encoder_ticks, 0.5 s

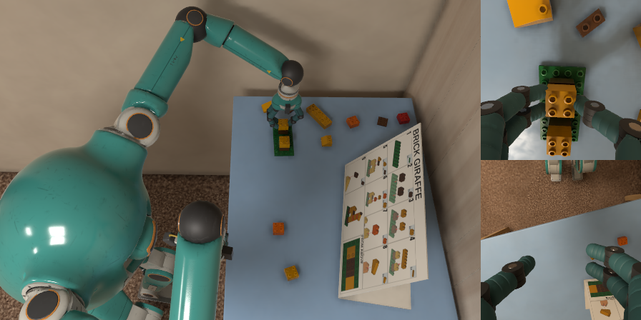R joints 128 52 -47 109 121 -115 7, 365 -75 354, 0 0 -100, 0 100 0, 55, tips 0 -37 145, 12 35 146, -12 35 146. L joints 87 108 -82 98 -75 68 21, 421 529 51, -2 -1 -100, 97 22 -2, 25, tips 0 21 144, 12 -21 146, -12 -21 146. Torso joints 387. Base. Camera 499 -334 1253, -13 50 -86, 97 22 -2
3500,2643,1510,3287,3421,735,2125,55,0,-37,145,12,35,146,-12,35,146,3033,3276,1116,3160,1189,2820,2292,25,0,21,144,12,-21,146,-12,-21,146,387,0,0,2048

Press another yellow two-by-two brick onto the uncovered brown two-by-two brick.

3501,2641,1509,3284,3420,734,2124,56,0,-38,145,12,36,146,-12,36,146,3021,3266,1111,3154,1186,2802,2291,11,0,-8,130,12,2,137,-12,4,136,387,0,0,2048
